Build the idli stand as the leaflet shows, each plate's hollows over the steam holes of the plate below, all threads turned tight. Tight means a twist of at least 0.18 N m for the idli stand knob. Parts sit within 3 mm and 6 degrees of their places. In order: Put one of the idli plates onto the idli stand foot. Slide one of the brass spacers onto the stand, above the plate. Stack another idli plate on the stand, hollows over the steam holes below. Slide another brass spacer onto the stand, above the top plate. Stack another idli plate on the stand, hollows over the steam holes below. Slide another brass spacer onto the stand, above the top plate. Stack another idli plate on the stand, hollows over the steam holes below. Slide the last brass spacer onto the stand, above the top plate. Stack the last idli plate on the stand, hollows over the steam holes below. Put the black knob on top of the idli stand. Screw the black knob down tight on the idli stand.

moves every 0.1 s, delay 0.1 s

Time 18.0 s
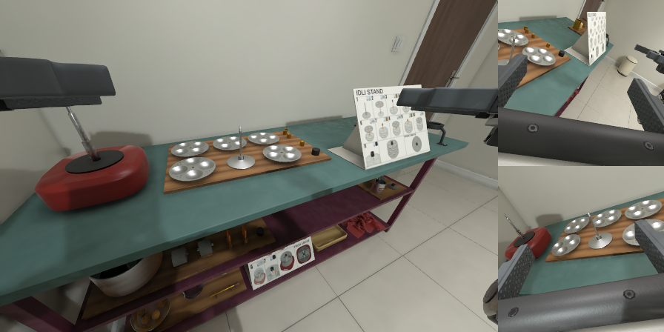C531 R560512316437507577577519561110e606580272 L462506297572507569569481430110e389566256 E485531

hold
E508510
E527533
E547559
E558573
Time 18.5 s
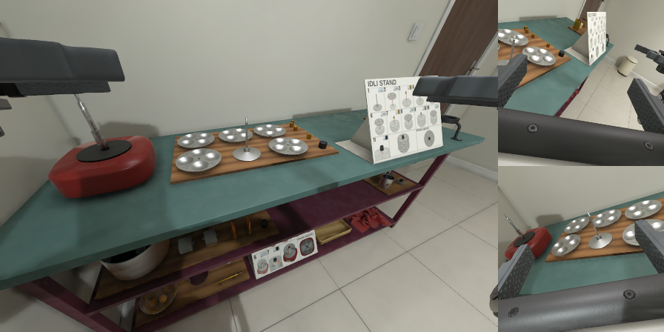C537 R568510311444507583582519554110e609577263 L468504301577507563563481425110e392564266 E490537

E550563
hold
hold
hold
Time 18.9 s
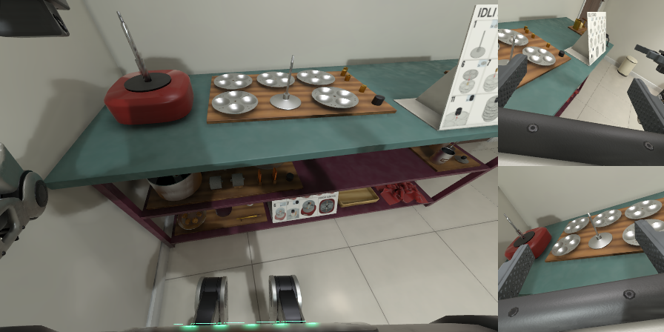C550 R581505300459507591590519539110e614572246 L481499307587507549549481415110e400559286 E500550

hold
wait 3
R500499500 L500499500
R500494500e500494500 L500494500e500494500
R500488500e500488500 L500488500e500488500
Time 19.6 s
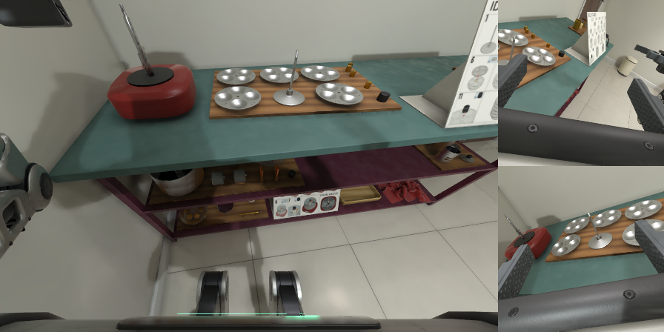C550 R581505300459507591590519539110e614572245 L481499307587507549549481415110e401559287 E500550

R500481500e500482500 L500482500e500482500
R500476500e502476500 L500476500e500476502
R500473500e504473500 L500473500e500473503
R500477500e502476500 L500476500e500476502
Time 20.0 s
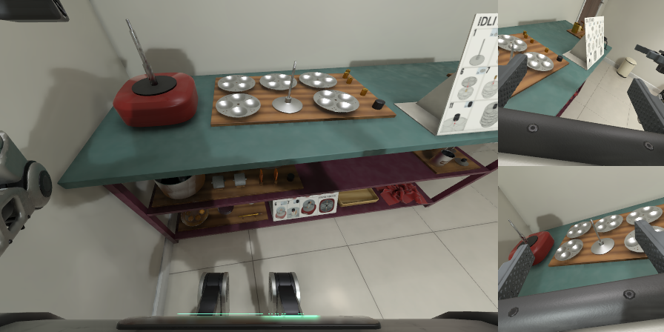C550 R581503300459507591590519539110e615570245 L481497307587507548549481415110e401557287 E500550

R500480500e500479500 L500480500e500479500
R500480500e500480500 L500480500e500480500
R500481500e499481500 L500481500e500481499
R500480500e500480500 L500480500e500480500
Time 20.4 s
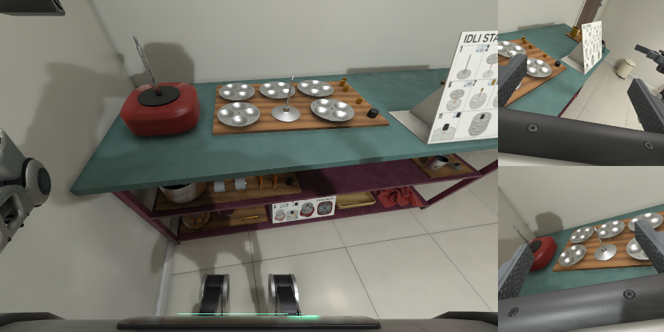C550 R581503300459507591590519539110e615570245 L481497307587507548549481415110e401557287 E500550

R500481500e499481500 L500481500e500481499
R500480500e499481500 L500481500e500481499
R500479500e500480500 L500479500e500480500
R500480500e500480500 L500479500e500479500
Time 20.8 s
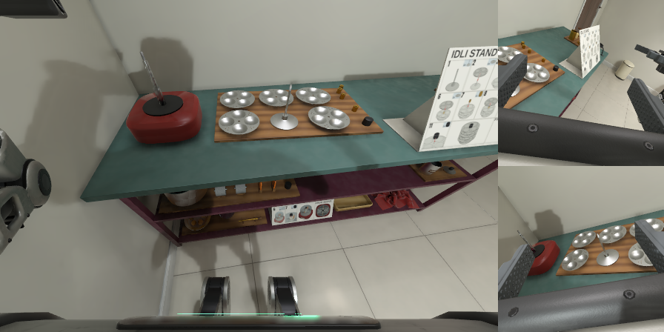C550 R581503300459507591590519539110e615570245 L481497307587507549549481415110e401557287 E500550

R500481500e499481500 L500481500e500480500
R500484500e497484500 L500484500e500484498
R500489500e495490500 L500489499e500490496
hold
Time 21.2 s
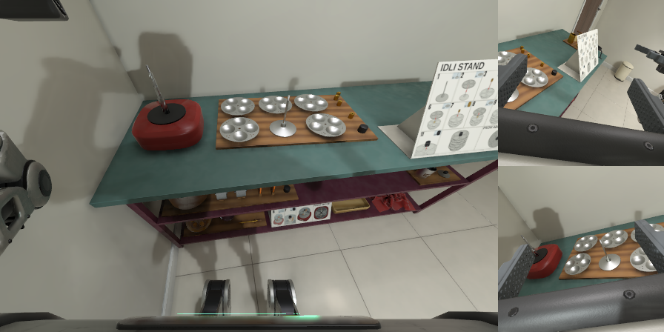C550 R581505300459507591590519539110e614572245 L481499307587507548549481415110e401559287 E500550

hold
L500500501
hold
hold
B500500499
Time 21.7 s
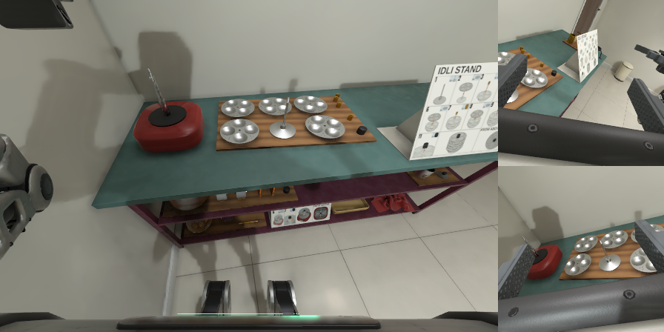C550 R581505300459507591590519539110e614572245 L481499307587507549549481415110e401559286 E500550

B500500494
B500500485
B500500476
B500500467
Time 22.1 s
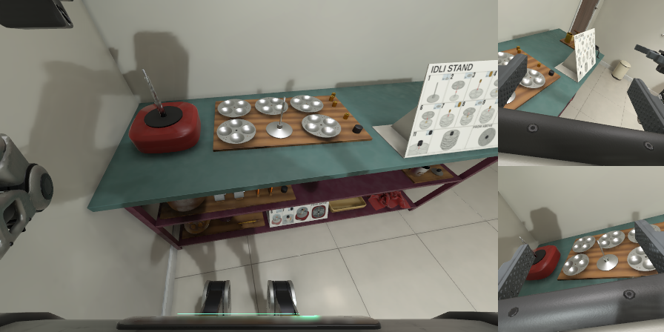C550 R581505300459507591590519539110e614572245 L481499307587507548549481415110e401559286 E500550

R501500499 L501500500 B500500458
B500500450
B500500443
B500500436
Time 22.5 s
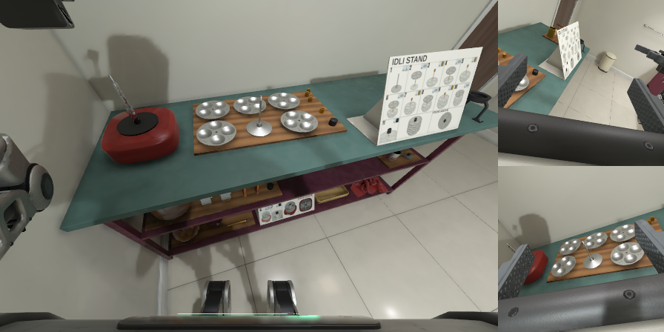C550 R581505300459507591590519539110e614572245 L482499307587507548549481415110e401559286 E500550

B500500431
B500500427
B500500423
B500500420
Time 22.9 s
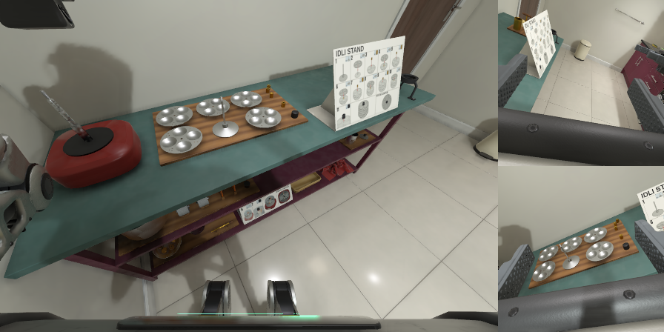C550 R581505300459507591590519539110e614572245 L482499307587507548549481415110e401559286 E500550

B500500419
B500500418
R500500499 B500500419
B500500421
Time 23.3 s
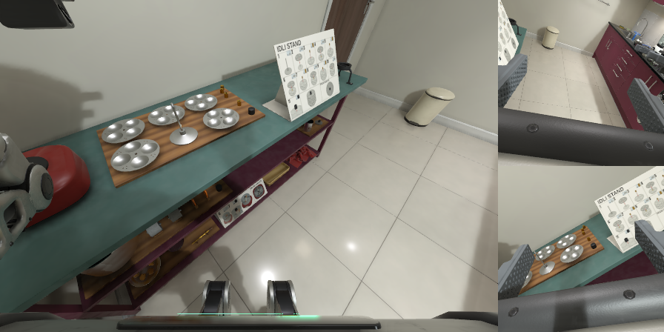C550 R581505299459507591590519539110e614572245 L482499307587507548549481415110e401559286 E500550

R500500500 B500500424
L500500500 B500500428
B500500434
B500500440
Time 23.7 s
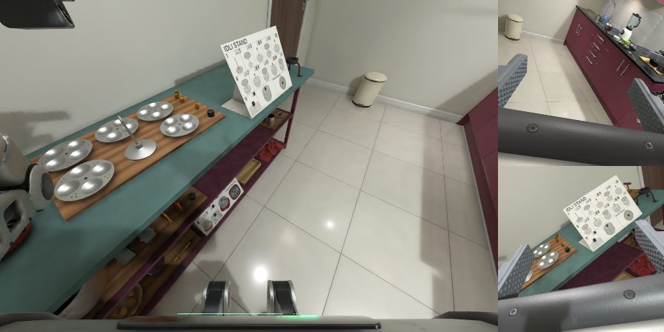C550 R581505299459507591590519539110e614573245 L482499307587507548549481415110e401559286 E500550

B500500446
B500500453
R499500501 B500500461
B500500470
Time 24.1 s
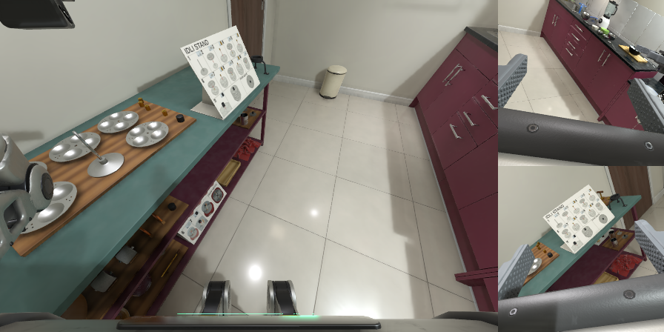C550 R581505300459507591590519539110e614573245 L482499307587507548549481415110e401559287 E500550

L499500500 B500500479
B500500489
L499500500 B502500499
B511500512
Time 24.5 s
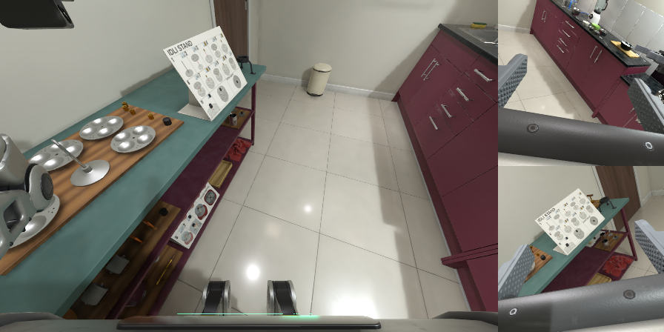C550 R581505300459507591590519539110e614573246 L481499307587507549549482415110e401559287 E500550

R499500501 B524501527
L499501503 B537501542
R498500504 B547502553
L499500501 B555503562
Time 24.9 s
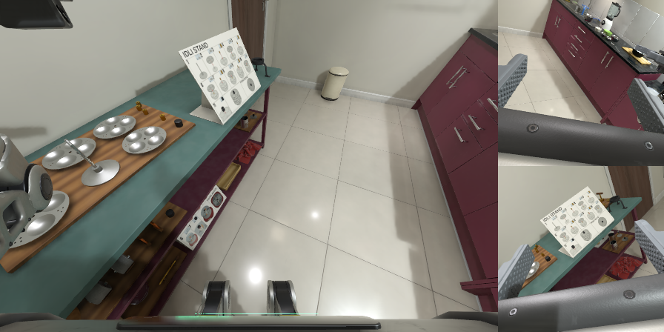C550 R581505300459507591590519539110e614572246 L481499307587507549549482415110e401559286 E500550

B561504569
B563504572
B562504571
B559504568
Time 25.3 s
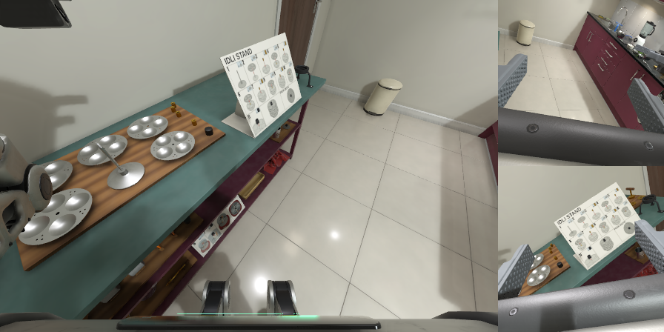C550 R581505300459507591590519539110e614572245 L481499307587507549549481415110e400559286 E500550

B553503561
B544503551
B534502538
B521501524
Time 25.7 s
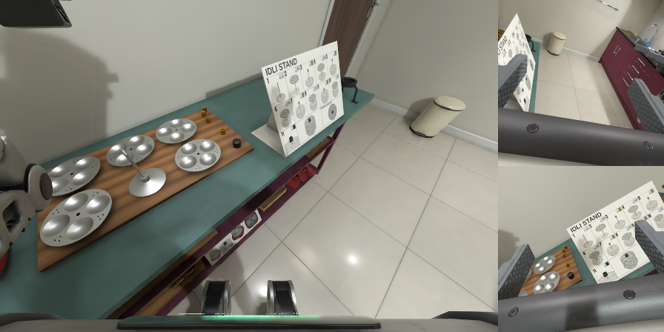C550 R581505300459507591590519539110e614572245 L481499307587507548549481415110e401559286 E500550

R501500498 B508500511
L502499497 B500500509
R501499497 B499500518
R500500500 B500500532
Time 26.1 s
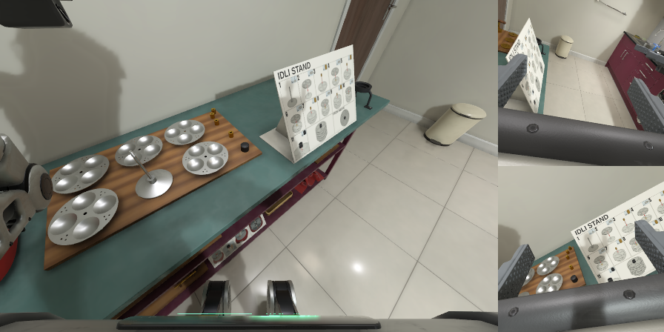C550 R581505300459507591590519539110e614572246 L481499307587507548549482415110e401559287 E500550

R499500502 L498501502 B501499545
B500499556
B500500565
R499500500 B500500571
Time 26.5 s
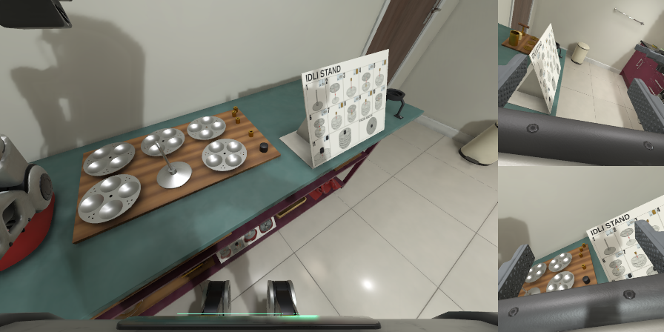C550 R581505300459507591590519539110e614572245 L481499307587507549549482415110e400559286 E500550

B501500575
B501500575
B500500573
B500500568
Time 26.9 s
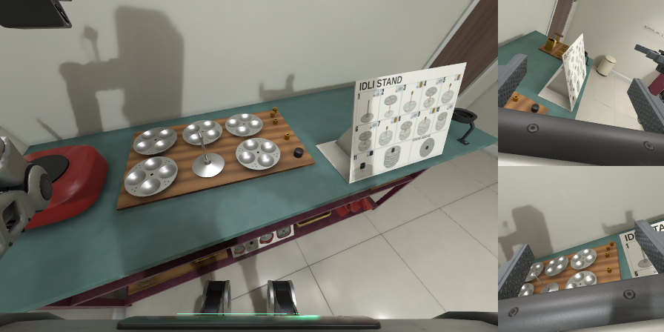C550 R581505300459507591590519539110e614572245 L481499307587507549549481415110e401559286 E500550

B500500561
B500500552
B500500541
R501500499 B500500528
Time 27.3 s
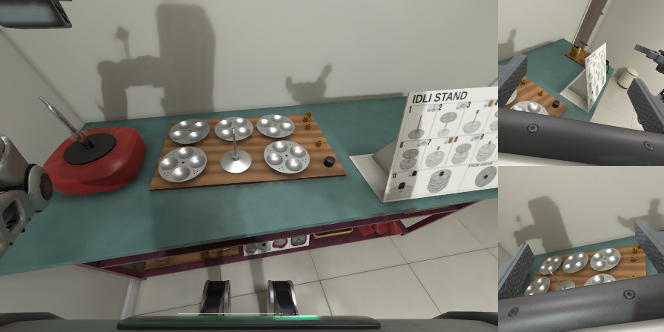C550 R581505300459507591590519539110e614572245 L481499307587507549549481415110e401559286 E500550

L501500500 B500500514
R501500499
hold
L501500500
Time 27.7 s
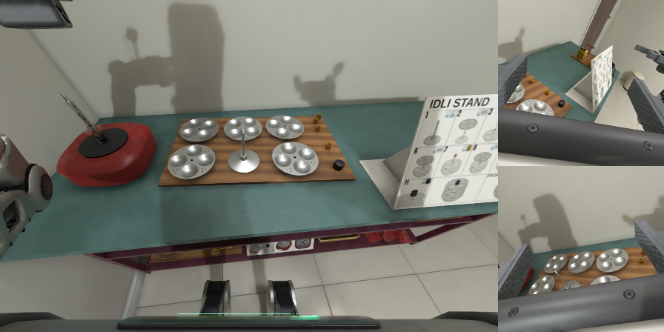C550 R581505300459507591590519539110e614572245 L481499307587507549549481415110e401559286 E500550

R500500500
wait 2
B501500501
B510500505
B521500511
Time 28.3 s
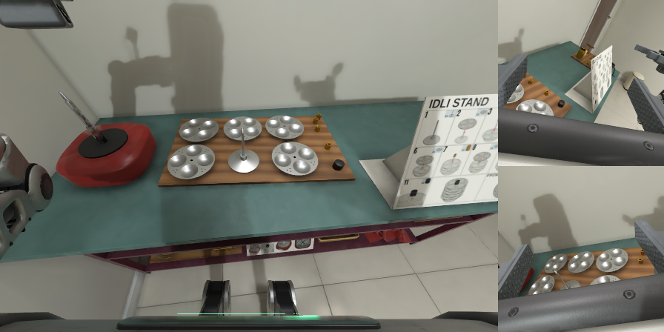C550 R581505300459507591590519539110e614572247 L481499307587507549549482415110e401559287 E500550

B526500514
B519500510
hold
hold
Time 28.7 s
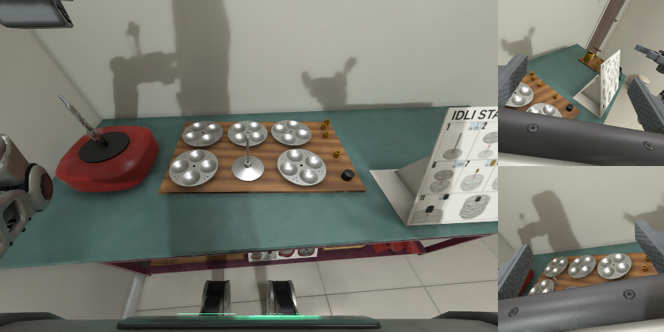C550 R581505300459507591590519539110e614572245 L481499307587507548549481415110e401559286 E500550

B496500498
B491500495
B490500495
hold
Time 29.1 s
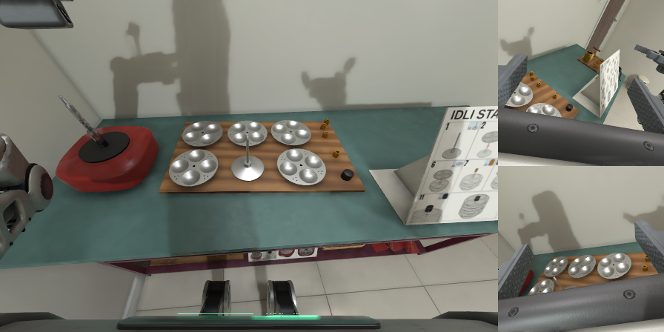C550 R581505300459507591590519539110e614572245 L481499307587507548549481415110e401559286 E500550

hold
hold
hold
hold
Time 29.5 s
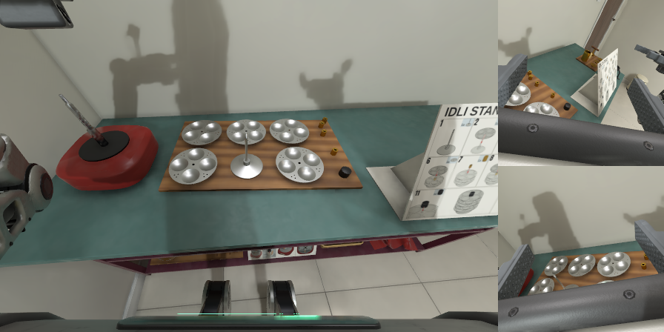C550 R581505300459507591590519539110e614572245 L481499307587507549549481415110e401559286 E500550

hold
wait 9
B498500499
B496500498
B495500497
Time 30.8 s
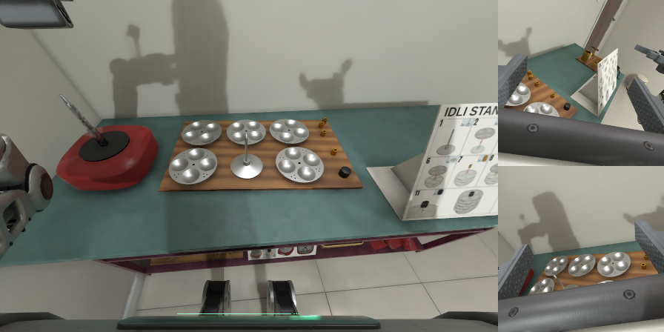C550 R581505300459507591590519539110e614572245 L481499307587507548549481415110e401559286 E500550

B495500497
R500502502499500500460 L499503502500500501500 B501500501
R499509508498500498460 L494516506498501504500
R498519517495501497460 L488531514497501507500
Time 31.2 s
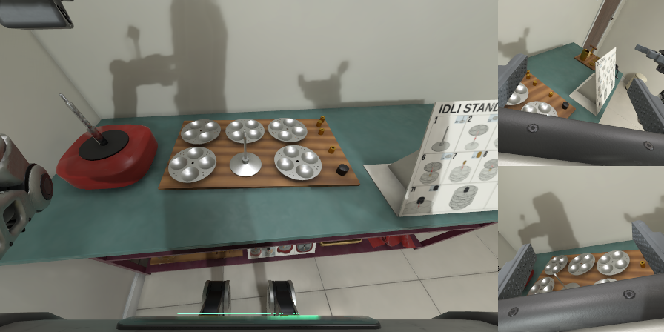C550 R581506300459508591590519539074e614573246 L481500308587508548549482415110e400561285 E500550

R497527521493501495460 L485541516496502510500
R498531523492501494460 L484547517496503512500
R498534528491502494469 L482550520495503513500
R497534528491502494500 L482550520495503513500e494514479
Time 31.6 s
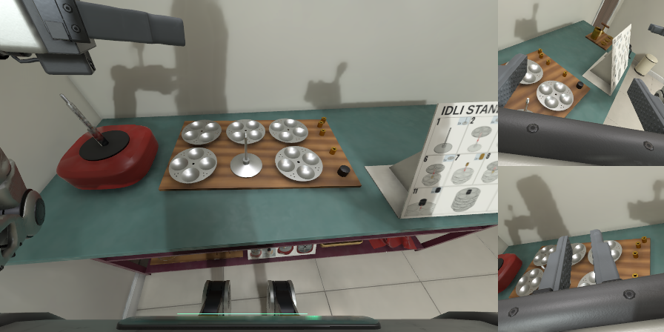C550 R580518310462521590592516536007e612575242 L475519315586524544548484414110e395569274 E500550

R497534526491501494500 L482550519495503513500e496511483
R497535526490501494500 L484551520496503514500e496507486
R497536525490502494500 L488552520495504515500e496503492
R496536523490502494500 L493552519495504516500e499500499
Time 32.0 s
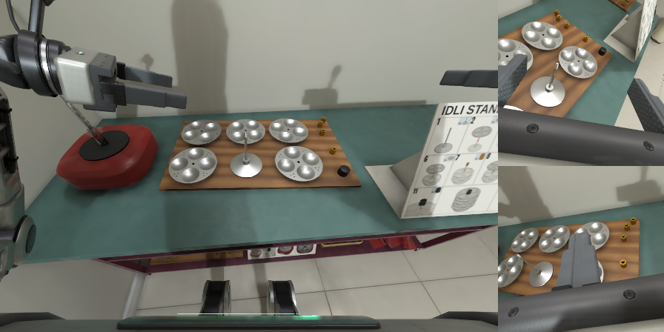C550 R579533322466537587594512532000e613574240 L467541324582544538547488412110e394573268 E500550

R496537522490501494500 L502550518495504517500e504498508
R495537522490501495500 L511546517495504517500e510497516
R495538520490501495500 L520541514495505517500e516496524
R494538519489501494500 L528536512495505517500e523496529
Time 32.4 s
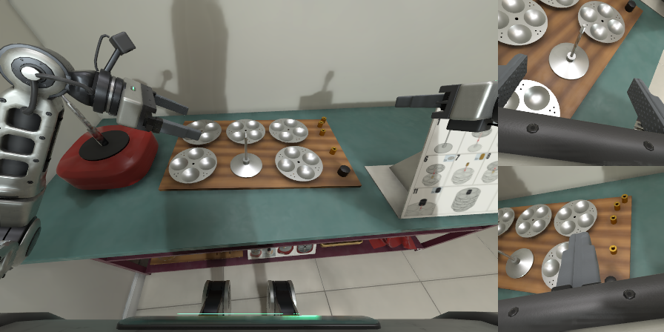C550 R577549331471552580595509528000e616571242 L470562331570565528543493410110e398572274 E500550

R494538518489500494500 L536531509495504517500e531495533
R493538517489500494500 L542527507496504517500e537494535
R492540515489501494500 L546522506496505516500e542492534
R492540514488501495500 L547519505496505515500
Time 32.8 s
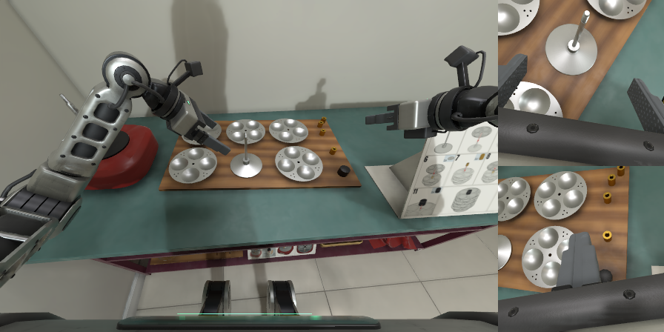C550 R574566339477567571596505527000e616568249 L486575335553583518537497407110e414569289 E500550

R492540513488500495500 L547519504496505514500
R492540511488500495500 L546522504497505514500
R491540511488500495500 L544525504497504514500
R490539510488500495500 L542529504497504513500
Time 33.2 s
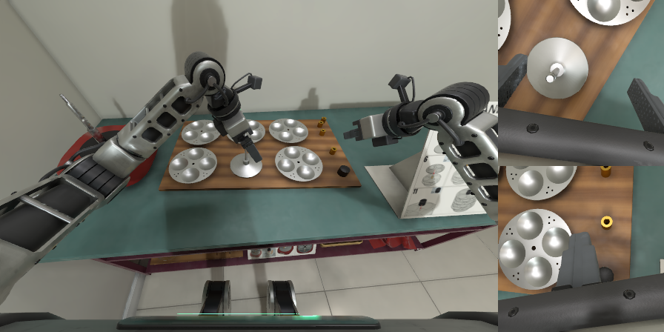C550 R570584345483580557597502525000e611571258 L506584337534593510531499405110e435564298 E500550

R491537509489500495500 L537533504498504511500
R493533508490500496500 L531534503498503509500
R494524507493500498500 L522529502498502506500
R496516504495500499500 L514521502499501504500
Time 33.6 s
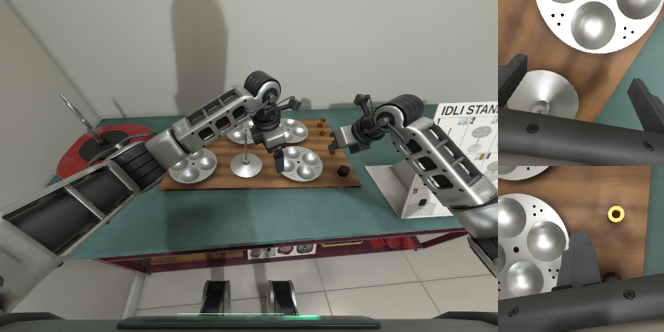C550 R567599349488589543597500525000e604574265 L521598338519598505526500403110e452561300 E500550

R498507502498500499500 L507511501
hold
hold
L499500500
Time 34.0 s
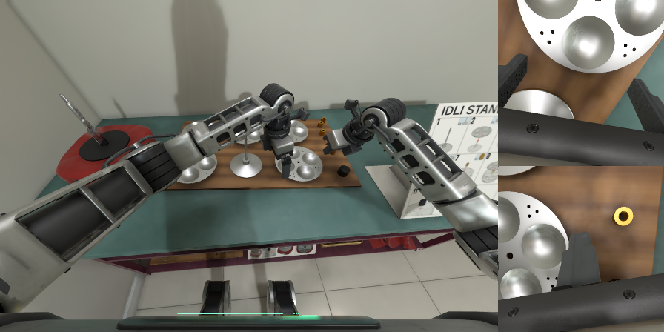C550 R566602350489591541597500525000e603574266 L524602338516599504525500403110e454561300 E500550

R501501499
R502502499e499503498 L501502499
R503504499 L503504499
R502505500 L503505499
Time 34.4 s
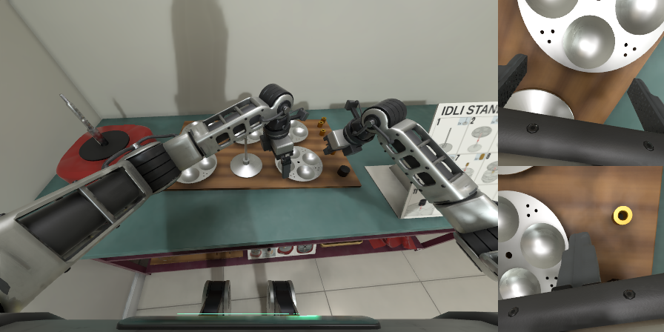C550 R567602349489591541597500525000e603575265 L524603338517599504525500403110e454562299 E500550

R501505500 L501505500
R500506500 L500506500
R500506500 L500506500
R500506500 L500506500e500505497
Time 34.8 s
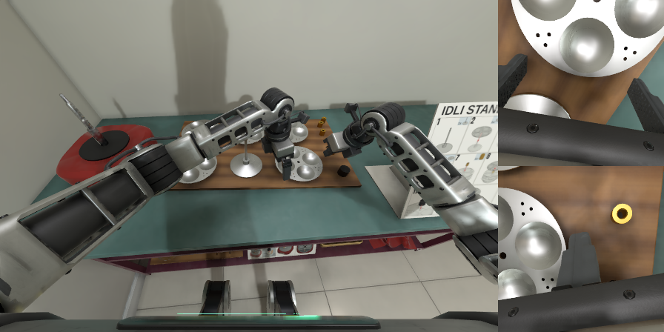C550 R567605349489591541597500525000e603576264 L525605338517599504525500403110e455562299 E500550

R500506500 L500506500e500506496
R500506500 L500506500
R500505500 L500505500
R500505500 L500505500
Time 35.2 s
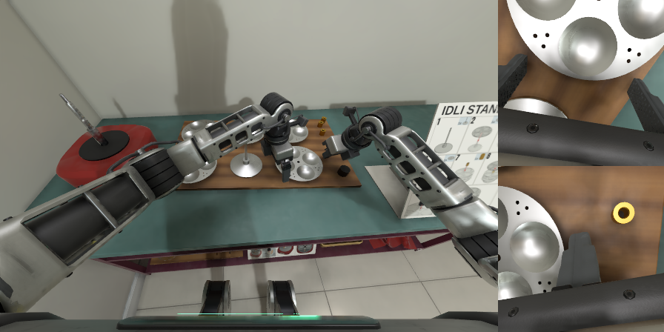C550 R567607349489591541597500525000e603576264 L525608338517599504525500403110e455564298 E500550

R500506500 L500506500
R500506500 L500506500
R500506500 L500506500
R500506500 L500506500
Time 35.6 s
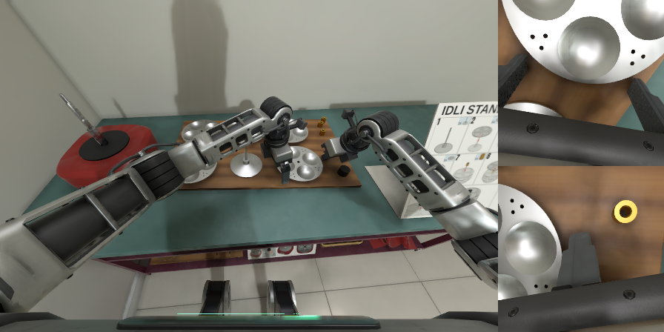C550 R567609349489591541597500525000e603577263 L525610338517599504525500403110e455565297 E500550

R500500500 L500500500
hold
hold
hold
